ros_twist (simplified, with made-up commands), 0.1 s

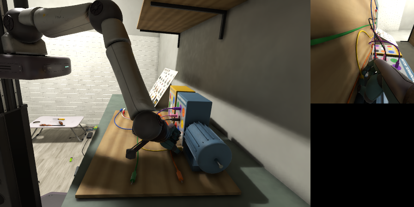R 656 -111 835, 72 17 -67, -22 98 0, 0, tips 18 36 106, 18 58 109, 7 44 67, -9 40 59, -21 40 54. Base. Camera 557 -652 1154, 0 97 -26, 100 1 6

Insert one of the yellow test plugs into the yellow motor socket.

twist: {linear: {x: -0.080, y: -0.005, z: 0.071}, angular: {x: 0.04, y: -0.01, z: -0.05}}
gripper: {position: 0.000}
thumb: {thumb_x: -0.006, thumb_y: -0.008, thumb_z: 0.013}
index: {index_x: -0.005, index_y: 0.014, index_z: 0.014}
middle: {middle_x: 0.000, middle_y: 0.000, middle_z: -0.016}
ring: {ring_x: 0.000, ring_y: 0.000, ring_z: 0.000}
little: {little_x: -0.003, little_y: 0.000, little_z: -0.011}
cmd_vel: {linear: {x: 0.000, y: 0.000}, angular: {z: 0.00}}
